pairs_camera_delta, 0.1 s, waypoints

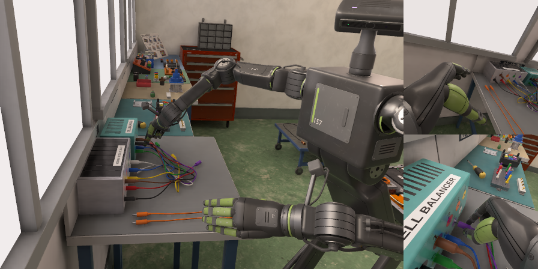R -240 32 1426, -50 83 26, -13 -37 92, 2, tips 15 34 124, 16 57 126, 6 45 63, -10 43 56, -22 42 51. L 66 163 729, -38 20 91, 92 18 34, 96, tips 15 12 123, 21 -106 124, 4 -106 125, -13 -107 122, -28 -104 102. Base. Camera 602, 6 -93 -36

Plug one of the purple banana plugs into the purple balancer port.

R: position x=-1 y=+0 z=+0 rotation rx=+0.0 ry=+0.0 rz=+0.1 grip=-2 thumb thumb_x=+0 thumb_y=+10 thumb_z=-3 index index_x=+1 index_y=-10 index_z=-3 middle middle_x=+0 middle_y=+0 middle_z=+0 ring ring_x=+0 ring_y=+0 ring_z=+0 little little_x=+1 little_y=-1 little_z=+1 | L: position x=+0 y=+0 z=-1 | base forward=+0 left=+0 turn_left=+0.0
